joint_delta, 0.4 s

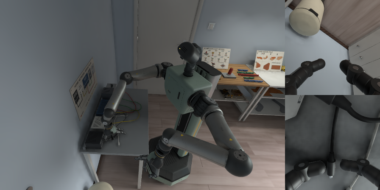R joints 93 1 -128 60 -59 26 -38, 601 -50 1, -10 3 -99, -98 -20 9, 19, tips 0 -19 128, 23 101 131, 0 18 131, -23 102 129. L joints 110 71 -116 133 -73 -25 75, 474 344 138, 42 11 -90, -26 97 -1, 22, tips 0 20 145, 23 -102 129, 0 -19 146, -23 -102 129. Torso joints 675. Base. Camera 683 653 1016, -33 -71 -63, -92 38 5

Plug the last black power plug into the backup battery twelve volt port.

R500499499497499503499488t500505500i500502498m500492500r500500500 L500500500500500500500501t500500500i500500500m500501500r500500500 B500500500
